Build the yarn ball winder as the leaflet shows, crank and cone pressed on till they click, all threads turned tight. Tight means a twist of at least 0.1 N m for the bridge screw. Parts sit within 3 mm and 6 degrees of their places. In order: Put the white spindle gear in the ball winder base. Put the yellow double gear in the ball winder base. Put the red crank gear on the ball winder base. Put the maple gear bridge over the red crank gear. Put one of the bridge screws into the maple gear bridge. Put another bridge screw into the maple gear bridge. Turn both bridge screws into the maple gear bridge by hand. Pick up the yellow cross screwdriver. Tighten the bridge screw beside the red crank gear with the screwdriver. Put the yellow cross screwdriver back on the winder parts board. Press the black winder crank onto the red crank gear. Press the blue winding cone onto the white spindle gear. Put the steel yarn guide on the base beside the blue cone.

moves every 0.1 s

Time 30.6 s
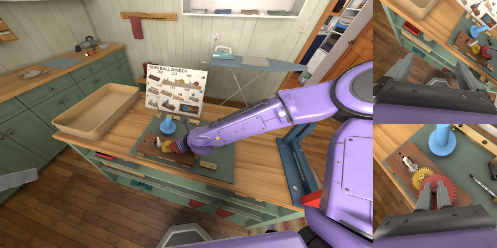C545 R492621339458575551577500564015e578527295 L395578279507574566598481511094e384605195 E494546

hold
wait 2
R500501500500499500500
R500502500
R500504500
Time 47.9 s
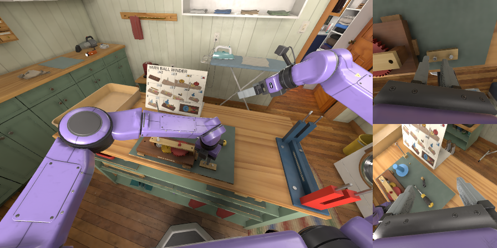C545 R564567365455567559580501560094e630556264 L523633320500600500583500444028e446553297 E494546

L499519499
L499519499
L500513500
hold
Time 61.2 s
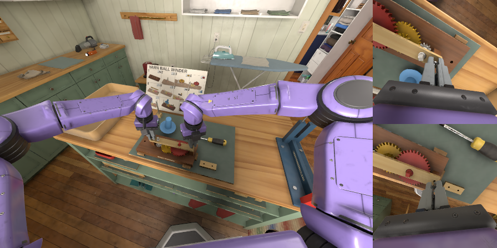C545 R509618333500600499596500529009e582537302 L459623347502600500400502497010e404548285 E494546

R500501500
hold
R500501500500500501500
R500501500500500502500
R499502500500500503500
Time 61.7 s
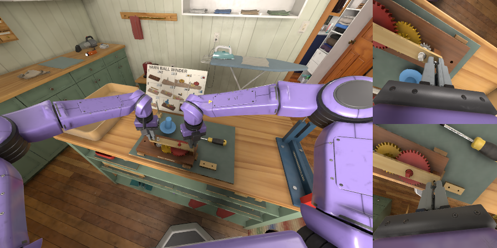C545 R509619332500600499596501529009e582537302 L459623347502600500400502497010e404548285 E494546

R499504500
R499506500
R500507500
R500508500
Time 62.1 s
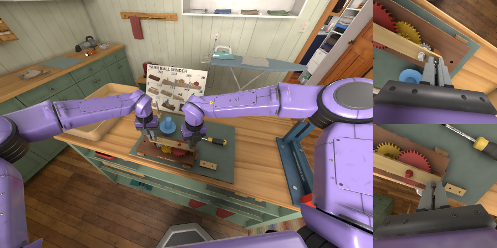C545 R508620333498600499596503529009e583538302 L459623347501600500400501497010e404548285 E494546

R501508500
R500508500
R500508500
R500508500
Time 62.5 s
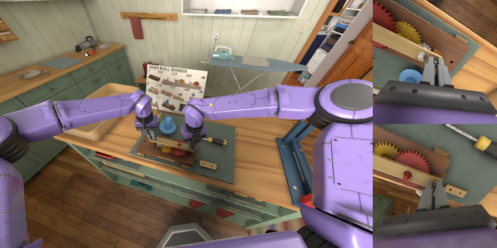C545 R508622333498600499596503529009e583539303 L459623347501600500400501497010e404548285 E494546

R500506500
hold
hold
hold
R500503500500510500500
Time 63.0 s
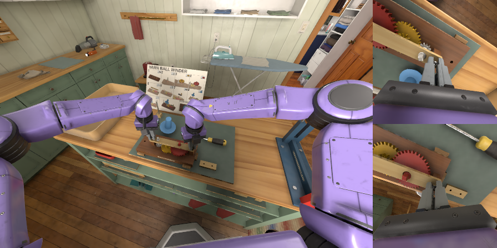C545 R508623333498600500596503529009e583539303 L458623347501600500400502497010e404548285 E494546

R500503500500522500500
R500503500500539500500
R500503500500553500500e498496499
R500503500500563500500
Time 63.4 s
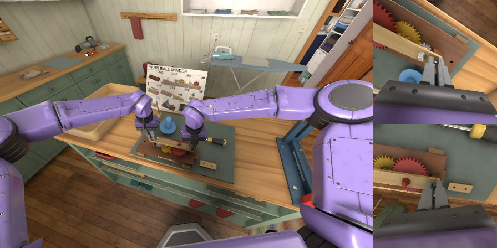C545 R508623333497600500600503499009e583539303 L459623347501600500400501497010e404548285 E494546

R500503501500568500500
R500503501500570500500
R500503501500571500500
R500503501500571500500
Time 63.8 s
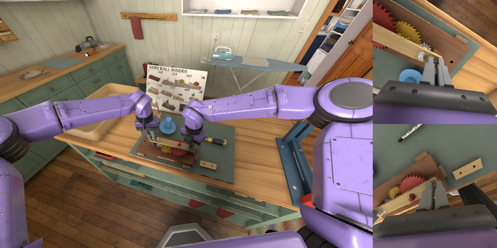C545 R508623333498600502576503435009e582538302 L459624347501600501400502497010e404548285 E494546

R500503501501571500500
R501503501501571500500
R501503501501570500500e493494498
R501503500500561500500
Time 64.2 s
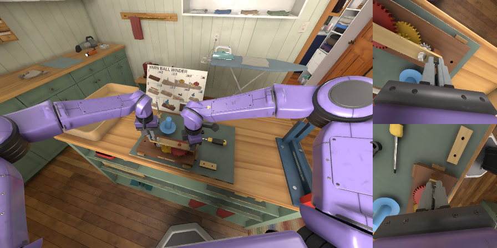C545 R508624333500600503515503401009e580537302 L459624347502600500400502497010e404548285 E494546

R501503500500550500500
R501503500500533500500
hold
hold
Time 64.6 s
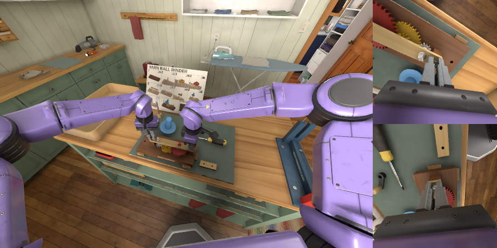C545 R508623333501600503472503404009e579535302 L459623347502600500400502497010e404548285 E494546

hold
hold
hold
R500500500500500500500
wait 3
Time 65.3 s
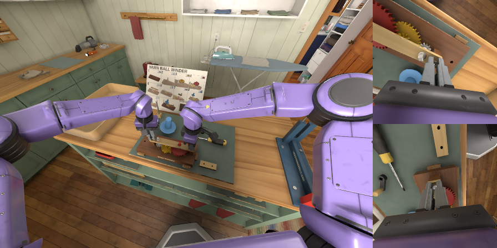C545 R508623333500600503470503405009e579535301 L459623347501600500400501497010e404548285 E494546

R500500500500500500510 L500502500499500500510
R500500500500500500508 L500502500499500500508
hold
hold
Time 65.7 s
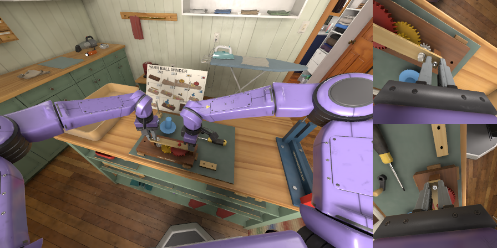C545 R508623333501600503470503405017e579535301 L459624347501600499400501497018e405548285 E494546

R500500500500499500500
R500501500500492500500 L500500499500492500500
R501502500500481499500 L500500499500480500500
R501502500500463499500 L500500500500462500500
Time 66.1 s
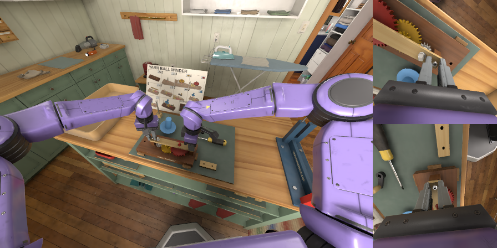C545 R508624333501600503479503402017e579536301 L459624347502600499401501487018e405548285 E494546

R500502500500447499500 L500500500500445500500
R500501500499435500500 L500500500500434500500
R499500500499429500500 L500500500500427500500
R500500500499426500500 L500500500500425500500
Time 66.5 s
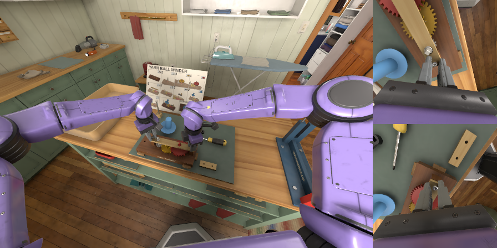C545 R508624333499600502542502409017e580537302 L459624347501600500429501430018e404548285 E494546

R500500500500425500500 L500499500500424500500
R500500499500425500500 L500499500500424500500
R500500499500425500500 L500499500500423500500
R500500499500425500500 L500500500500423500500
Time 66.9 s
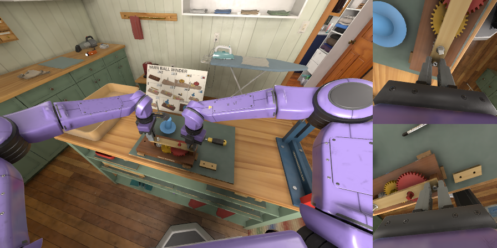C545 R508624333498600501593503464017e582539302 L458624347501600501499501400018e404548285 E494546

R500500499499424500500 L500500500500423500500
R500500500499424500500 L500500500500423500500
R500499500499424500500 L500500500500423500500
R500499500500425500500 L500500500500423500500
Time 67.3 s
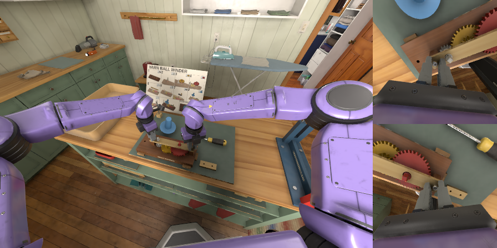C545 R508624333498600499592503540017e582540303 L459624347500600501571501429018e404548285 E494546

R500500499500425500500 L500500500500424500500
R500500499500425500500 L500499500500424500500
R500500499499425500500 L500499500500424500500
R500500500499425500500 L500500500500423500500
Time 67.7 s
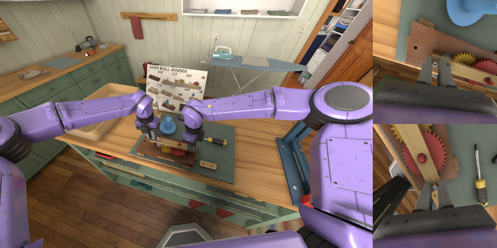C545 R508624332499600498538503592017e582541304 L458624347499600500600501500018e404549286 E494546

R501500500499425500500 L500500499500423500500
R501500500500425500500 L500500499500423500500
R501499500500424500500e497497499 L500500499500424500500
R500499500500424500500 L500500499500424500500
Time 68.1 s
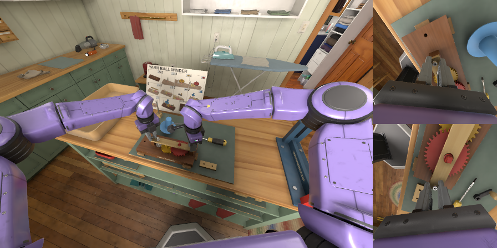C545 R509624332501600498463502593017e582541304 L458624347499600500571501571018e404550286 E494546

R500499500499424500500 L500500500500424500500
R500500500499425500500 L500500500500423500500
R500500500499425500500 L500500500499423500500
R501500500500425500500 L500500500499423500500
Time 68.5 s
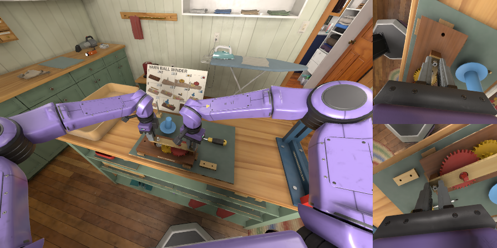C545 R509624332502600499409502540017e581540304 L459624347500600499500501600018e404550286 E494546

R500500500500425500500 L500499500500424500500
R500500500500433500500 L500499500500432500500
R500500501500445499500 L501499500500444500500
R500500500500463499500 L501500499500462500500
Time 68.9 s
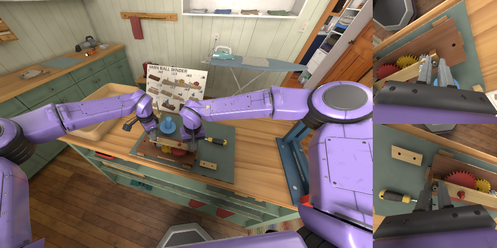C545 R509624333502600501403502474017e581541304 L459623347500600499437501577018e403551286 E494546

R500500500500479499500 L500500500500478500500
hold
hold
hold
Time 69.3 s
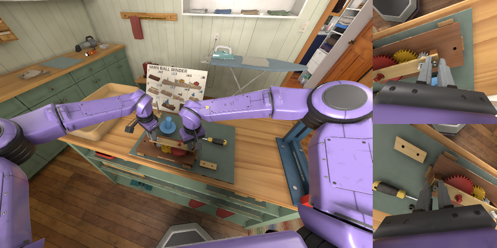C545 R509624333503600501407503462017e581540304 L459623347500600499427501568018e403552286 E494546

R500499500500500500483 L500500499500500500483
hold
hold
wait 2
R500500500500508500500 L500500500500509500500
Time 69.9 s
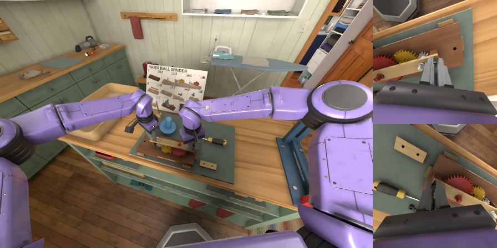C545 R509624332503600501407503462009e581540304 L459623346500600499427501568010e403552286 E494546

R501500500500519501500 L500500500500520500500
R501500500500537501500 L500500500500538500500
R501500500500552500500 L500500500500554500500
R500500500500564500500e498498500 L500500500500566500500
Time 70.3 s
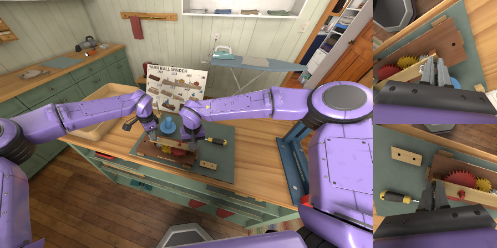C545 R509624333502600500401502489009e581541304 L459623347500600499450501587010e404551286 E494546

R500500500500570500500 L500500500500573500500
R500500500501573500500 L500500500500576500500
R500500499501574500500 L500500500500577500500
R500500499501574500500 L500500500500577500500
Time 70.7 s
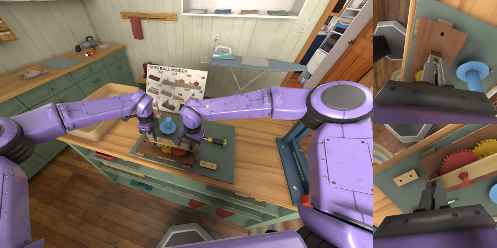C545 R509624333502600498419503558009e581541304 L459624347500600499523501597010e404550286 E494546

R500500499500574500500 L500500500500576500500
R500500499500573500500 L500500500500576500500
R500500499500573500500 L500500500500576500500
R500500499500573500500 L500500500500577500500
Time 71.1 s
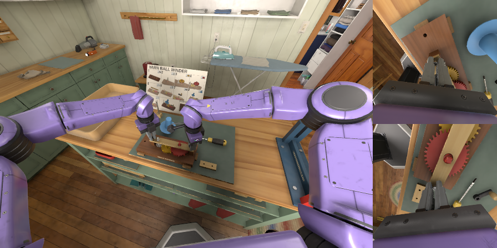C545 R509624333500600497481503598009e582541304 L459624347499600499585501553010e404550286 E494546

R500500499500574500500 L500500500500577500500
R500500499500574500500e501496497 L500500500501577500500
R500500499501574500500 L500500500501577500500
R500500499501574500500 L500500500501577500500
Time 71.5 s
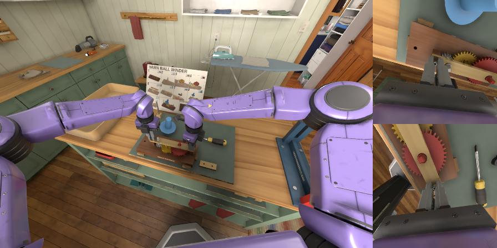C545 R508624333498600498553503584009e582540303 L459623346499600500597501477010e404549286 E494546

R500500500500574500500 L500500500500576500500
R500500500500573500500 L500500500500576500500
R499500500500573500500 L500500500500576500500
R499500500500573500500 L500500500500577500500
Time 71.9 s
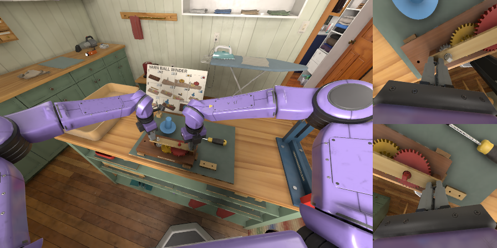C545 R509624333497600500597503525009e582539303 L459623347500600501553501415010e404548285 E494546

R500500500500574500500 L500500500500577500500
R500500500501574500500 L500500500500577500500
R500500500501574500500 L500500500500577500500
R500500500501574500500 L500500500500576500500
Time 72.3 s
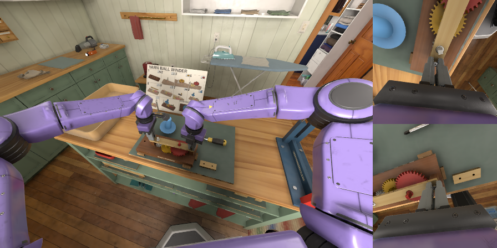C545 R509624333498600502587503452009e582538302 L459623347501600501477501403010e404548285 E494546

R500500500500574500500 L500500500500576500500
R500500500500574500500e494493498 L500500500500576500500
R500500500500573500500 L500500500500576500500
R500500500501565500500 L500500500500568500500
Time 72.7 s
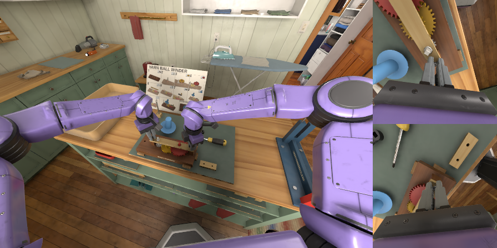C545 R509624333500600502530502405009e580537302 L459624347501600500415501447010e404548285 E494546

R500500500501554500500 L500500500500557500500
R500500500501537500500 L500500500500539500500
hold
hold
